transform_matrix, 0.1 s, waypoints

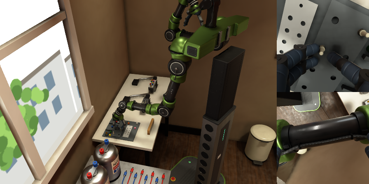R 276 -196 1626, 0 0 -100, 100 0 0, 126, tips 0 -75 146, 12 74 147, -12 74 147. L 509 406 893, -9 -1 -100, 68 73 -7, 12, tips 0 15 145, 12 -14 147, -12 -14 147. Base. Camera -663 1274 2261, 60 -56 -58, -71 -70 -5
right matrix: 0.000 1.000 -0.004 0.276 1.000 0.000 0.000 -0.196 0.000 -0.004 -1.000 1.626; gripper: 0.126; thumb: 0.000 -0.075 0.146; index: 0.012 0.074 0.147; middle: -0.012 0.074 0.147
left matrix: -0.731 0.677 -0.087 0.509 0.680 0.733 -0.012 0.406 0.056 -0.068 -0.996 0.893; gripper: 0.012; thumb: 0.000 0.015 0.145; index: 0.012 -0.014 0.147; middle: -0.012 -0.014 0.147
base: 0.000 0.000 0.000

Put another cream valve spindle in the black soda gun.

right matrix: 0.001 1.000 -0.003 0.276 1.000 -0.001 0.000 -0.196 0.000 -0.003 -1.000 1.626
left matrix: -0.731 0.676 -0.088 0.509 0.680 0.733 -0.013 0.407 0.056 -0.069 -0.996 0.893; gripper: 0.001; thumb: 0.000 0.010 0.145; index: 0.012 -0.008 0.147; middle: -0.012 -0.008 0.147
base: 0.000 0.000 -0.001
